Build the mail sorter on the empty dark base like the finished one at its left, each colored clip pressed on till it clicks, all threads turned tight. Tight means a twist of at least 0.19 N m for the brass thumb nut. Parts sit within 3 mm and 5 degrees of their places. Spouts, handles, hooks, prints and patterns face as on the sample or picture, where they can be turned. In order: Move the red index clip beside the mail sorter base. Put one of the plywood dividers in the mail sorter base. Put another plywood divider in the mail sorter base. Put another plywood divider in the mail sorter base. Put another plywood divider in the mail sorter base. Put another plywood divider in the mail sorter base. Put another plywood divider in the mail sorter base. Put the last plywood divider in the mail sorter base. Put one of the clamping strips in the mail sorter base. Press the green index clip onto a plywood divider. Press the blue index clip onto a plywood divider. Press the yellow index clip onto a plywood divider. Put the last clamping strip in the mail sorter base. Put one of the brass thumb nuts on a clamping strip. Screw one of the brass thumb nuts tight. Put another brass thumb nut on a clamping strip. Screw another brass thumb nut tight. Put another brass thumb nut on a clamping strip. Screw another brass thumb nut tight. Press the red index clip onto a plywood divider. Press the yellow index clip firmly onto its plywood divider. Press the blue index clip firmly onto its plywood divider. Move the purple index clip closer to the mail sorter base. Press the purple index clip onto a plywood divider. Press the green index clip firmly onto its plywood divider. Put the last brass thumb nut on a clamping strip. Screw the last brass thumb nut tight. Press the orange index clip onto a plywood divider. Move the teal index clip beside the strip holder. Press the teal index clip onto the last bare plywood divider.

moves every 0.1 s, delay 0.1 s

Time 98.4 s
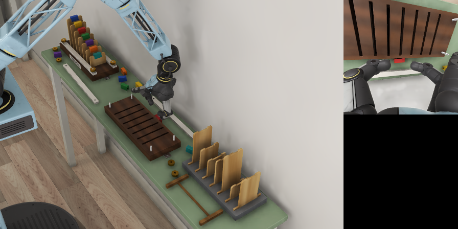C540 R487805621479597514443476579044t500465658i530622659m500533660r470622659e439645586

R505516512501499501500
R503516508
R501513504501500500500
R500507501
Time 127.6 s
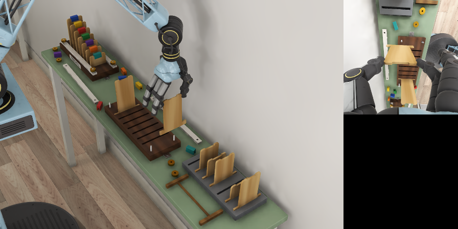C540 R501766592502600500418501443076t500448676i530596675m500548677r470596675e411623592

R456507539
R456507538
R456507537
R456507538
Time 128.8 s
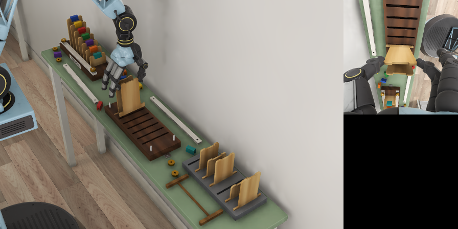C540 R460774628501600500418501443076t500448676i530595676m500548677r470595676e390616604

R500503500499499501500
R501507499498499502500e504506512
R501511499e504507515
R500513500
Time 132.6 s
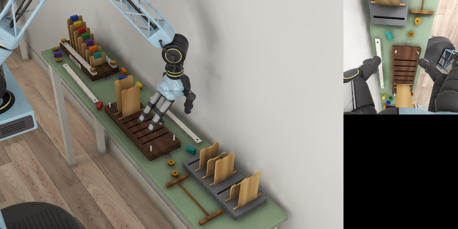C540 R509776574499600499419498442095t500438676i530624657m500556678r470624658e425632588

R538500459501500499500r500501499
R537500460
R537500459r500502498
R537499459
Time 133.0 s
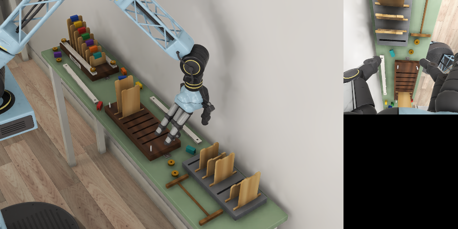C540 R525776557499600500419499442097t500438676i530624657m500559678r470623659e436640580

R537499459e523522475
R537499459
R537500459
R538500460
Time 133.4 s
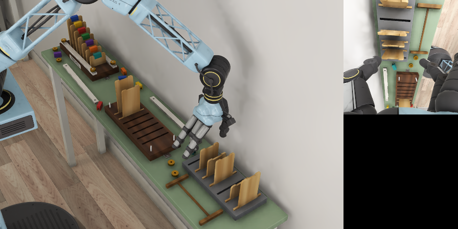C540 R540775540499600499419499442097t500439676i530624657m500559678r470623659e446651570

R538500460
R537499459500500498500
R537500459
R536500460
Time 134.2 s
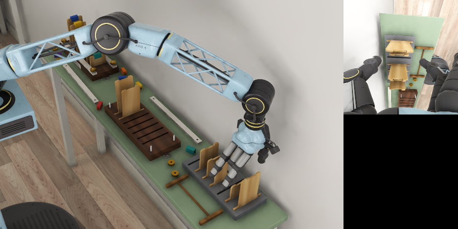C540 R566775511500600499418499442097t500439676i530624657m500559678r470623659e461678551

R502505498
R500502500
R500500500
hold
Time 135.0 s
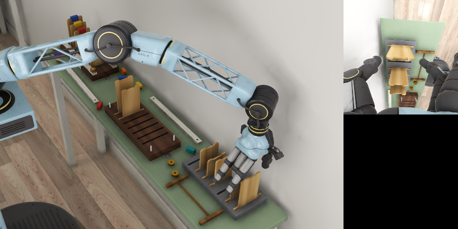C540 R568780509500600499418500442096t500439676i530624657m500559678r470623659e463683549

R499519500t500509500m500491500
R499512500t500511500m500489500
Rm500489495
Rt500507498m500490491
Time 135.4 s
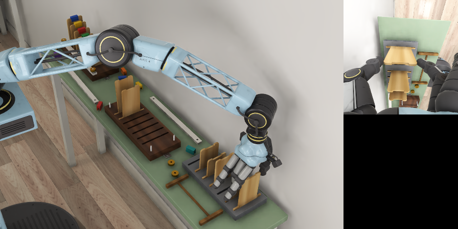C540 R568785509500600500418501443080t500447676i530624657m500550678r470622660e463686548

Rt500505500i500498502m500490500r500501499
Rt500513499i500493506m500481501r500498502
Rt500520498m500471500r500494505
R500499500i500492506m500470496r500492506
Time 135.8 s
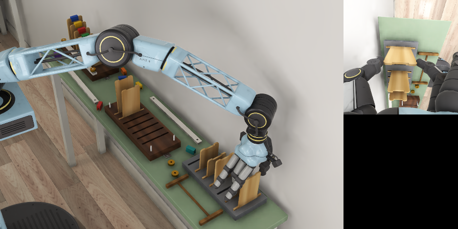C540 R568785509501600500418501443076t500448676i530620661m500548677r470619662e463685548

R500493501t500523497i500492506m500467494r500491507
R500485501i500492506r500493505
R498474502i500492505r500493505
R496467504i500492505r500496503
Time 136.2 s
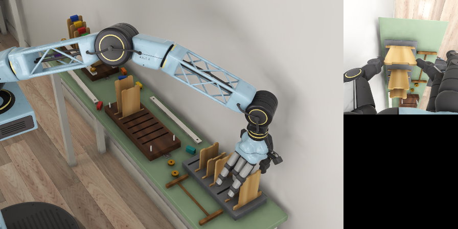C540 R568781509500600500418500443076t500448676i530612667m500548678r470611668e463684548

R493458507i500492505m500467493r500497502
R490452511i500492505r500499500
R486449515i500492505
R483450519
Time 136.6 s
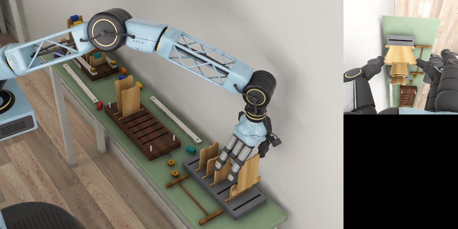C540 R564762513501600500418501443076t500448676i530601674m500548678r470603673e457669553

R476459525
R469470533
R463486539
R461498541
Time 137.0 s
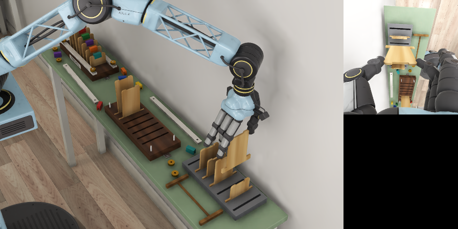C540 R552749526501600500418501443076t500448676i530598675m500548678r470602674e446651563

R461505541e471465524
R462506541e471469522
R462506541e472473521
R461507540e472476521
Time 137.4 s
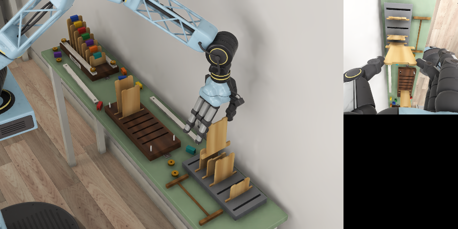C540 R537752543501600500418501443076t500448676i530598676m500548678r470602674e434637572

R462506540e472477520
R462506540e473479518
R462506541
R462506541
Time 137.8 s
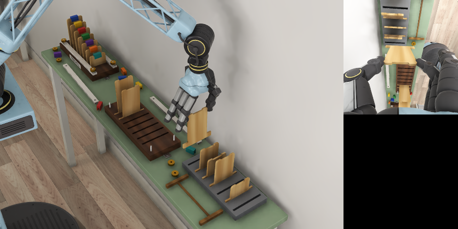C540 R521755559501600500418501443076t500448676i530598676m500548678r470602674e422628580

R462506540
R461506540
R461506540
R462506540
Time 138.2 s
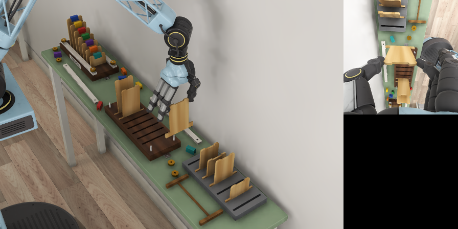C540 R507757574501600500418501443076t500448676i530598676m500548678r470602674e413623585

R462506540
R462508540
R463510540
R464514540e484494509
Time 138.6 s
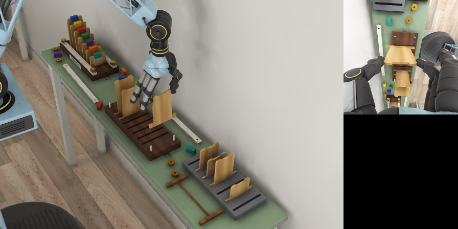C540 R490761592501600500418501442076t500448676i530598676m500548678r470602674e401617592

R466519539
R466522538
R467523538
R467522538
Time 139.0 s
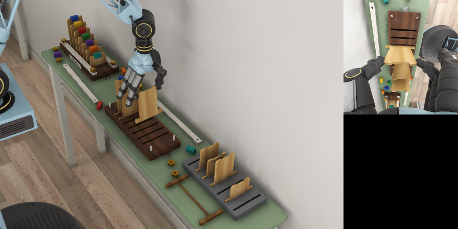C540 R478768606501600500418501443076t500448676i530598676m500548678r470602674e397616595

R471520533
R476517527
R486514516
R493511507
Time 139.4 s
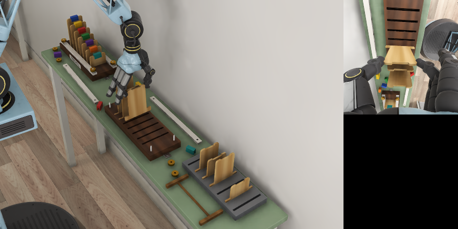C540 R467776619501600500418501442076t500448676i530598676m500548678r470602674e395617602

R498507502
hold
hold
hold
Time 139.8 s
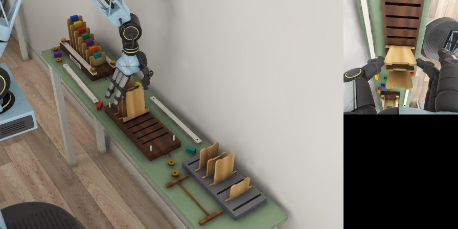C540 R466779620501600500418501442076t500448676i530598676m500548678r470602674e396619604

R501502499500500501500
R501506499499500502500
R501510499
R501513500
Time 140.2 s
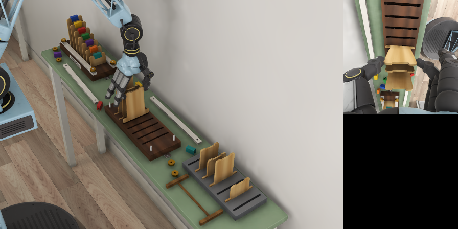C540 R466780620499600500418499442076t500448676i530598676m500548678r470602674e397619605

R500513500
R500512500
R500508500
hold
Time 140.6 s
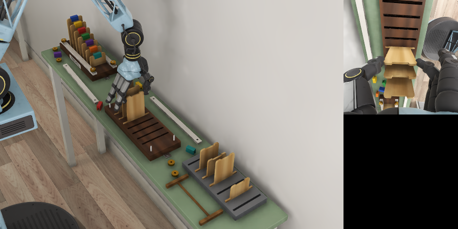C540 R466786620499600500418499442076t500448676i530598676m500548678r470602674e401622607

hold
Rt500517498m500475496r500505497
Rt500506500m500491500r500502499
Rt500499500m500500501r500501500
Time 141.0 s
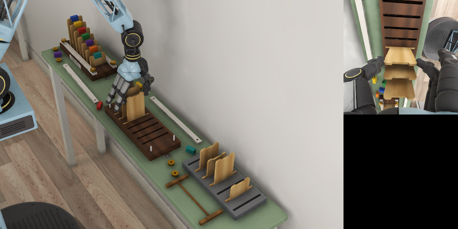C540 R466786620499600500418499442076t500448676i530598676m500548678r470603674e401622607

Rm500501500r500499500
Rt500499500
Rt500499500r500498501
Rt500497500i500505497m500503500r500501500
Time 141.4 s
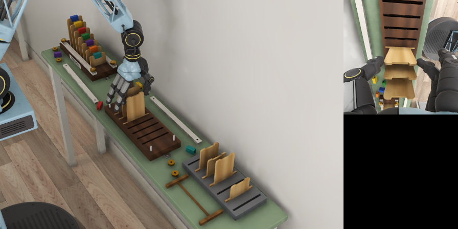C540 R466786620499600500418499442081t500446676i530598676m500550678r470601674e401622607

Rt500493500i500512493m500507500r500509495
Rt500490500i500515491m500511500r500514491
Rt500490500i500516490m500511500r500518487
Rt500494500i500513490m500506500r500513490
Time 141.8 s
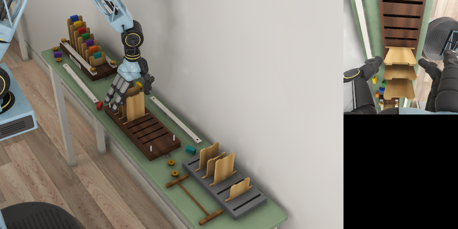C540 R466786620499600500418499442098t500438676i530613667m500560678r470613667e401622607

Rt500498500i500509493r500506495
Rr500505496
Rr500505496
R500499500t500499500i500505496m500501500r500508493
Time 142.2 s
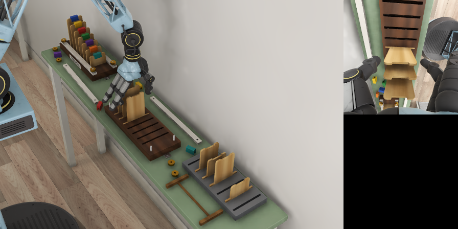C540 R466786620499600500418499442102t500436676i530620661m500562678r470618663e401622607

R500493499t500496500i500504496m500503500r500505495
R502487498
R508487492i500504497
R516491484i500505496e505499489
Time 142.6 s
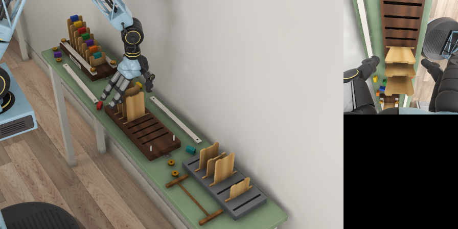C540 R467782619499600500418499442107t500433676i530622660m500564678r470624657e399621605

R527496473i500504497m500501500e514503486
R534498465t500504500i500501499m500498500e521506485
R539499461t500506500m500495500e524508485
R540500460500500499500t500505500e525509485
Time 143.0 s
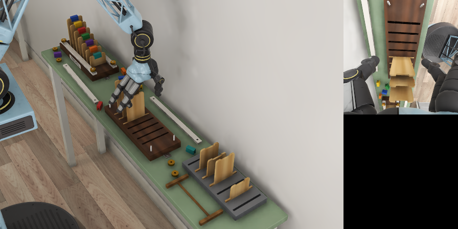C540 R480780606499600500418499442104t500435676i530625657m500563678r470624657e407623599

R540500460m500496500e525510485
R540500460t500501500i500499501m500496500r500499501e525511485
R541499460t500507500i500495504m500486500r500496504e525513484
R540499460t500500499i500499500m500499500r500501500
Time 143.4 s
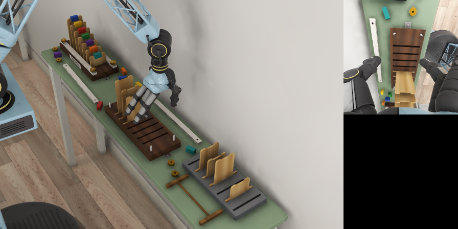C540 R494780592499600500418499442097t500438676i530625657m500558678r470624657e415626595

R540499460t500501500i500501499m500503500r500501499
R540500460t500498500
R540500460
R540499460500500499500
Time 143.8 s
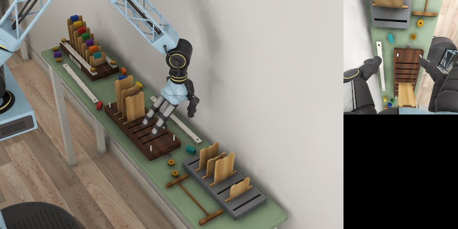C540 R511780575499600500418499442096t500439676i530625657m500558678r470624657e425632588

R540499460
R540499460e524520477
R540500460500500499500
R540500460
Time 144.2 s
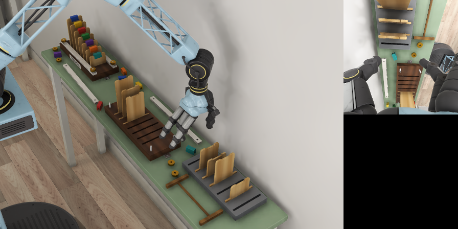C540 R527779559499600500418499442097t500438676i530625657m500559678r470625657e436641580

R540500460
R539499461
R534499465
R528500471
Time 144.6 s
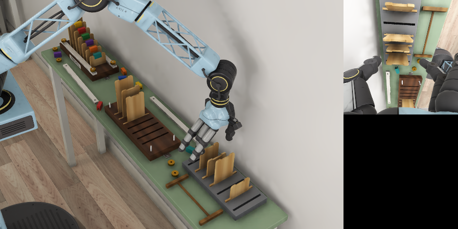C540 R543779542499600500418499442097t500438676i530625657m500559678r470625657e446652571

R518504483
R509507492
hold
R500501500
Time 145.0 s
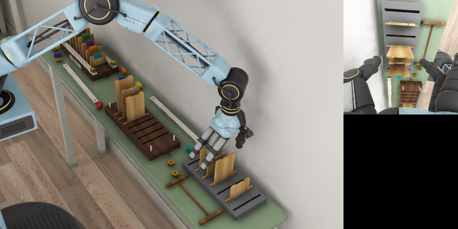C540 R550781536499600500418499442097t500438676i530625657m500559678r470625657e452659566

R499500500500500499500
hold
hold
R500507501
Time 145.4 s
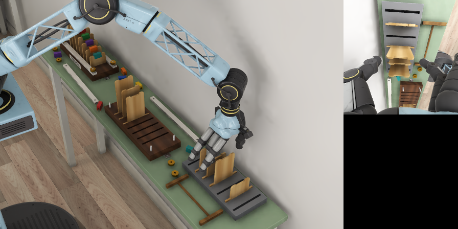C540 R550781536500600500418500442097t500438676i530625657m500559678r470625657e451659566

R500516501t500504500m500498500
R500522501t500507500m500495500
R499520500t500510500m500491500
R499512500t500510500m500489500
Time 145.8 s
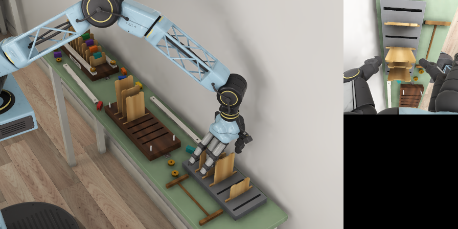C540 R550788536500600500418500442090t500442676i530625657m500556678r470625657e453661566

Rm500488495
Rt500502499m500491493
Rt500506500i500497503m500490500r500497503
Rt500515499i500493506m500481501r500494505
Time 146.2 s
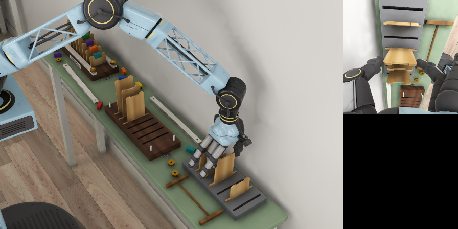C540 R550790536501600500418500442078t500446676i530625657m500548674r470624657e454663566

Rt500522497i500493506m500473499r500493506
R500499500i500492506m500472496r500492506
R500493500t500524496i500492506m500468494r500492506
R499484500t500523497i500492506r500492506
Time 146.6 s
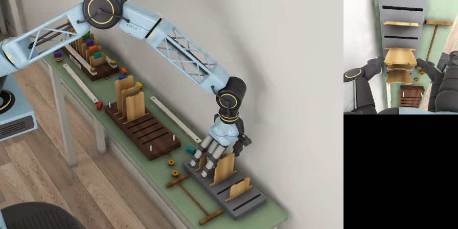C540 R550789536500600500418500442076t500449676i530617664m500548677r470617663e454663566

R496473501i500492505r500492505
R492466503t500522497i500492505r500492505
R487459504i500492505r500492505e480470501
R483452505i500492505r500492505
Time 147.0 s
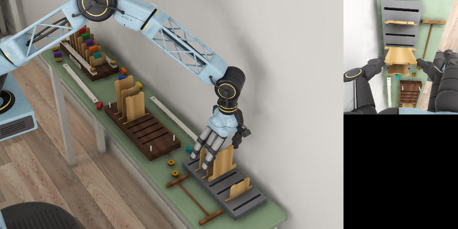C540 R547776537501600500418500442076t500449676i530606671m500549678r470606670e448654567

R478449507i500492504r500492505
R474452512r500493504
R468464522
R463478530i500496502
